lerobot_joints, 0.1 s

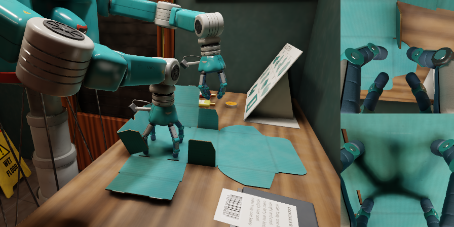R joints 62 24 -76 85 65 -80 28, 425 -67 15, 1 1 -100, 70 72 1, 101, tips 0 -57 123, 58 0 123, 0 57 123, -58 0 123. L joints 76 29 -73 73 74 -79 14, 553 105 128, 14 -1 -99, -70 71 -11, 36, tips 0 25 123, 25 0 123, 0 -25 123, -25 0 123. Torso joints 479. Base. Camera 563 -654 340, -19 92 -35, 98 20 1
{"right_j1.pos": 61.8, "right_j2.pos": 24.1, "right_j3.pos": -76.2, "right_j4.pos": 85.5, "right_j5.pos": 65.0, "right_j6.pos": -79.6, "right_j7.pos": 27.6, "right_grip.pos": 80, "right_thumb_x.pos": 0.0, "right_thumb_y.pos": -57.1, "right_thumb_z.pos": 123.1, "right_index_x.pos": 57.6, "right_index_y.pos": 0.0, "right_index_z.pos": 123.1, "right_middle_x.pos": 0.0, "right_middle_y.pos": 56.9, "right_middle_z.pos": 123.1, "right_ring_x.pos": -57.5, "right_ring_y.pos": 0.0, "right_ring_z.pos": 123.1, "left_j1.pos": 76.1, "left_j2.pos": 29.2, "left_j3.pos": -73.0, "left_j4.pos": 72.8, "left_j5.pos": 74.2, "left_j6.pos": -79.3, "left_j7.pos": 13.7, "left_grip.pos": 29, "left_thumb_x.pos": 0.0, "left_thumb_y.pos": 24.7, "left_thumb_z.pos": 123.3, "left_index_x.pos": 25.1, "left_index_y.pos": 0.0, "left_index_z.pos": 123.1, "left_middle_x.pos": 0.0, "left_middle_y.pos": -25.1, "left_middle_z.pos": 123.2, "left_ring_x.pos": -25.2, "left_ring_y.pos": 0.0, "left_ring_z.pos": 123.1, "t1.pos": 479.0, "forward.pos": 0.0, "left.pos": 0.0, "turn_left.pos": 0.0}

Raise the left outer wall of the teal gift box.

{"right_j1.pos": 61.9, "right_j2.pos": 24.3, "right_j3.pos": -76.0, "right_j4.pos": 86.0, "right_j5.pos": 65.7, "right_j6.pos": -80.0, "right_j7.pos": 27.8, "right_grip.pos": 79, "right_thumb_x.pos": 0.0, "right_thumb_y.pos": -56.6, "right_thumb_z.pos": 123.2, "right_index_x.pos": 47.6, "right_index_y.pos": 0.0, "right_index_z.pos": 124.1, "right_middle_x.pos": 0.0, "right_middle_y.pos": 55.9, "right_middle_z.pos": 123.1, "right_ring_x.pos": -43.5, "right_ring_y.pos": 0.0, "right_ring_z.pos": 124.1, "left_j1.pos": 74.4, "left_j2.pos": 27.8, "left_j3.pos": -74.7, "left_j4.pos": 70.6, "left_j5.pos": 73.1, "left_j6.pos": -76.4, "left_j7.pos": 13.1, "left_grip.pos": 25, "left_thumb_x.pos": 0.0, "left_thumb_y.pos": 23.7, "left_thumb_z.pos": 123.3, "left_index_x.pos": 24.1, "left_index_y.pos": 0.0, "left_index_z.pos": 123.1, "left_middle_x.pos": 0.0, "left_middle_y.pos": -24.1, "left_middle_z.pos": 123.1, "left_ring_x.pos": -24.3, "left_ring_y.pos": 0.0, "left_ring_z.pos": 123.1, "t1.pos": 480.3, "forward.pos": 0.1, "left.pos": 0.0, "turn_left.pos": 0.0}
